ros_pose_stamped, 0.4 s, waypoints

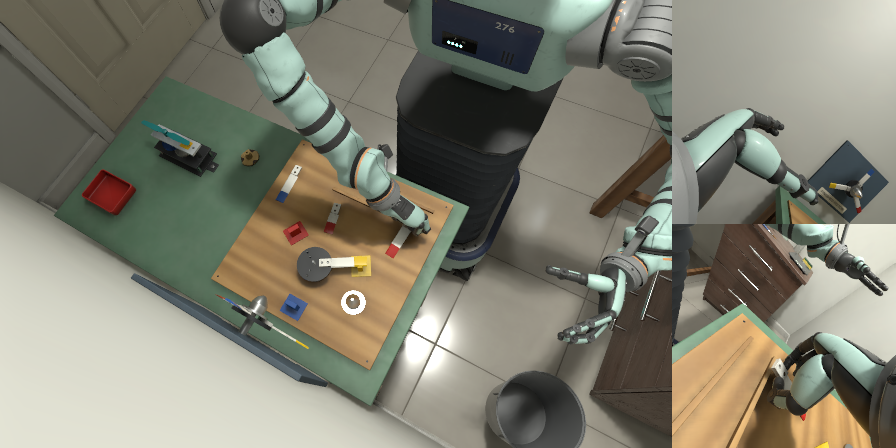R 406 11 18, 0 0 -100, 10 100 0, 5, tips 14 25 90, 15 50 92, 5 36 56. L 474 284 177, 48 -87 12, -86 -49 -12, 81, tips 13 10 103, 18 -89 104, 3 -89 105. Base. Camera 722 124 867, -27 -27 -92, -48 87 -11
right_pose: {position: {x: 0.4065, y: 0.0106, z: 0.0176}, orientation: {x: -0.048, y: -0.999, z: 0.000, w: 0.000}}
right_gripper: {position: 0.0054}
right_thumb: {thumb_x: 0.0145, thumb_y: 0.0253, thumb_z: 0.0903}
right_index: {index_x: 0.0151, index_y: 0.0501, index_z: 0.0917}
right_middle: {middle_x: 0.0055, middle_y: 0.0364, middle_z: 0.0559}
left_pose: {position: {x: 0.4741, y: 0.2842, z: 0.1772}, orientation: {x: 0.551, y: -0.373, z: 0.665, w: 0.340}}
left_gripper: {position: 0.0806}
left_thumb: {thumb_x: 0.0127, thumb_y: 0.0103, thumb_z: 0.1033}
left_index: {index_x: 0.0178, index_y: -0.0890, index_z: 0.1043}
left_middle: {middle_x: 0.0034, middle_y: -0.0895, middle_z: 0.1053}
base: {forward: 0.0000, left: 0.0000, turn_left: 0.000}

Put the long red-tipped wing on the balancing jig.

right_pose: {position: {x: 0.4337, y: -0.0178, z: 0.0643}, orientation: {x: -0.234, y: -0.972, z: 0.000, w: 0.000}}
right_gripper: {position: 0.0021}
right_thumb: {thumb_x: 0.0147, thumb_y: 0.0267, thumb_z: 0.0891}
right_index: {index_x: 0.0161, index_y: 0.0473, index_z: 0.0901}
right_middle: {middle_x: 0.0055, middle_y: 0.0364, middle_z: 0.0565}
left_pose: {position: {x: 0.4736, y: 0.2844, z: 0.1774}, orientation: {x: 0.551, y: -0.373, z: 0.665, w: 0.340}}
base: {forward: 0.0001, left: 0.0002, turn_left: 0.000}
